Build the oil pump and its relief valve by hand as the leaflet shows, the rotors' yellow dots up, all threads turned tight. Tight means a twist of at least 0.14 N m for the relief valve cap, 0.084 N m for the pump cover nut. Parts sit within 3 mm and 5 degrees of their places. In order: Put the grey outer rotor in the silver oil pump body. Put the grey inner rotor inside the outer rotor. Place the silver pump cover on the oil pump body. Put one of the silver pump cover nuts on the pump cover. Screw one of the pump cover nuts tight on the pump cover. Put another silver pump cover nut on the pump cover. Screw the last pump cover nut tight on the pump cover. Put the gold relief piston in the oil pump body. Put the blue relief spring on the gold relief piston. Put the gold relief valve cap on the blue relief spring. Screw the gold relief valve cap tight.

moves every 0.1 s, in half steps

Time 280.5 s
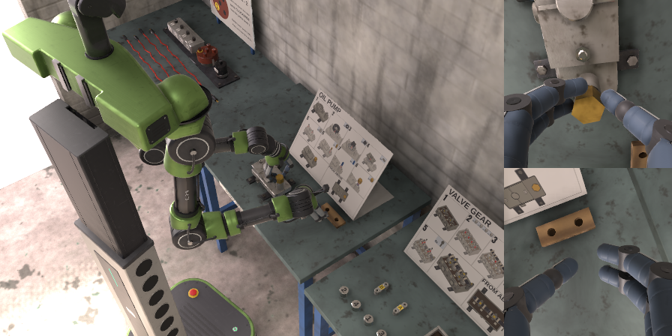C548 R528883542542588521531508405018t500482645i512517647m488517646e426833492 L493894593500600502593500536018t500521645i512491643m488480646e392829575

Lt500501499i500496500m500497500
L500498487497496500500t500501499i500495500m500496500
L500498487496494499500t500503499i500487502m500495500
Lt500504500i500483503m500497500
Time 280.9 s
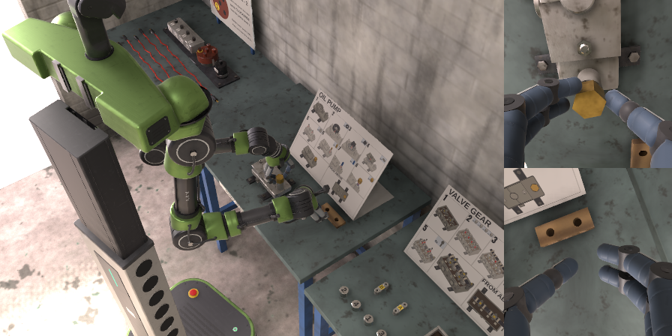C548 R528883542542588521531508405018t500482645i512517647m488517646e426833492 L494894591499600501593500538029t500525645i512483644m488475646e392829574

Lt500504500i500483503
Lt500502501i500492502
L500498500t500500501i500499501
L499498502
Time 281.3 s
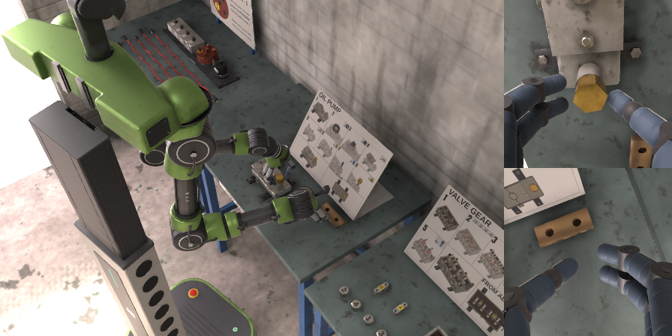C548 R528883541542588522531508405018t500482645i512517647m488517646e426833492 L494894590500600500592500539036t500527646i512473647m488474646e393829574

Lt500499500
hold
Li500501500
L496490499501500498500
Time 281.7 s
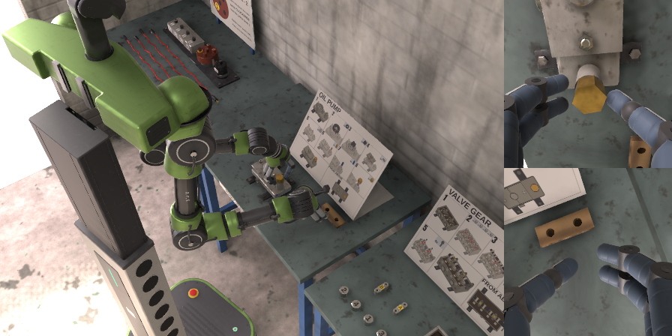C548 R528883542542588522531508405018t500482645i512517647m488517646e426833492 L494894591500600500592500539035t500526646i512474647m488474646e393829574

L493474502501498498500
L485456511503490497500
L472442526504480493500
L454438548508466488500
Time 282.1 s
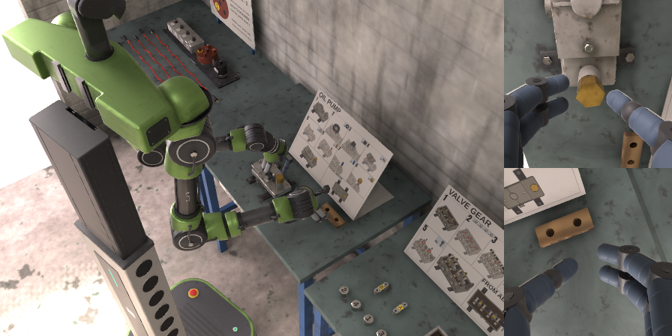C548 R528883541542588522531508405018t500482645i512517647m488517646e426833492 L492887593502600501590498544035t500526646i512474647m488474646e390829574

L430444569510454482500
L415454588511444478500
L403468598511438472500
L399478603510436469500
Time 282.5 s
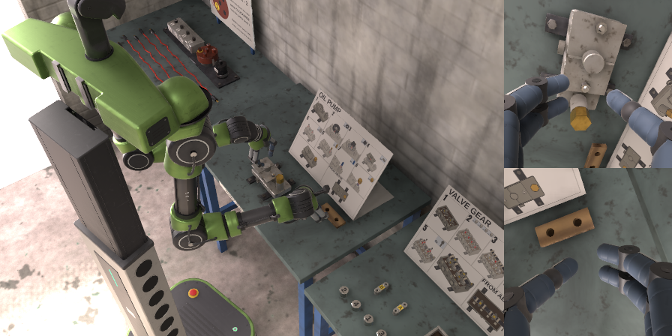C548 R528883542542588522531508405018t500482645i512517647m488517646e426833492 L480881606513599509572485568035t500526646i512474647m488474646e377833574

L398486605509436468500
L399492606507438467500
L400498604506438465500
L403504601503438466500
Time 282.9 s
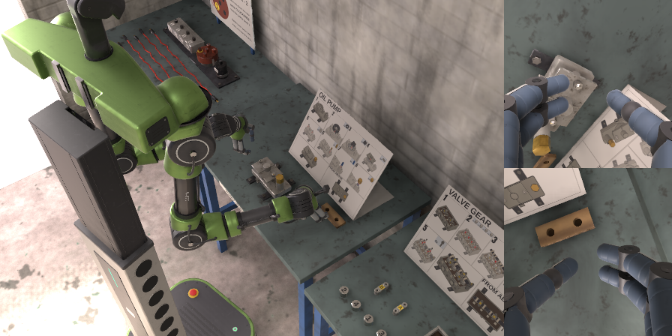C548 R528883542542588522531508405018t500482645i512517647m488517646e426833492 L466880621524595517545473585035t500526646i512474647m488475646e362834571

L407508594500438466500
L416514586497442466500
L429518571498448469500
L446518554497460476500
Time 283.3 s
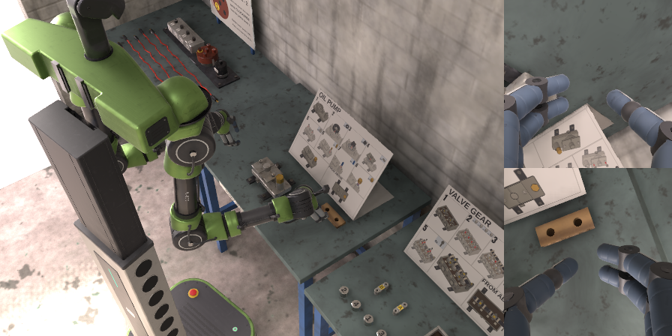C548 R528883542542588522531508405018t500482645i512517647m488517646e426833492 L452882637536590526507469595035t500526646i512474647m488475646e354834568

hold
hold
hold
hold
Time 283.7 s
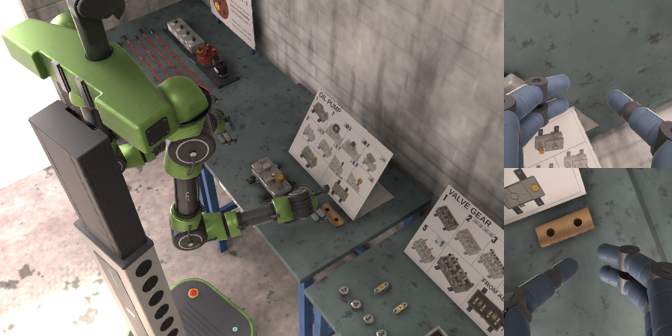C548 R528883542542588522531508405018t500482645i512517647m488517646e426833492 L450883639537588528499470595035t500526646i512474647m488474646e353834567

hold
hold
hold
hold
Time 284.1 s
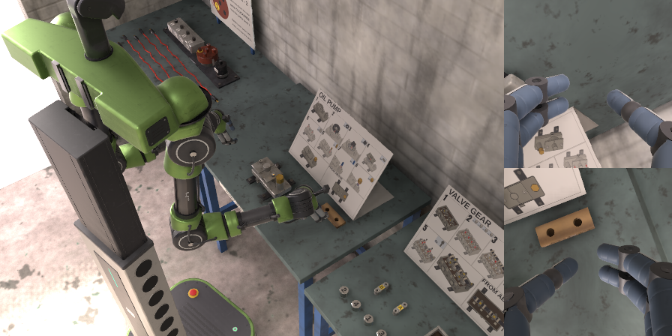C548 R528883542542588522531508405018t500482645i512517647m488517646e426833492 L450883639537588528499470595035t500526646i512474647m488474646e353834567

hold
hold
hold
hold
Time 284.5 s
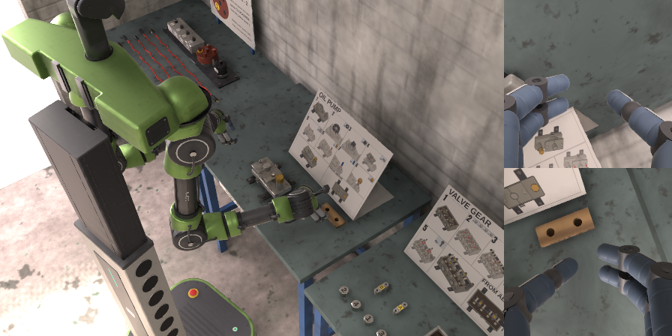C548 R528883542542588522531508405018t500482645i512517647m488517646e426833492 L450883639537588528499470595035t500526646i512474647m488474646e353834567

done
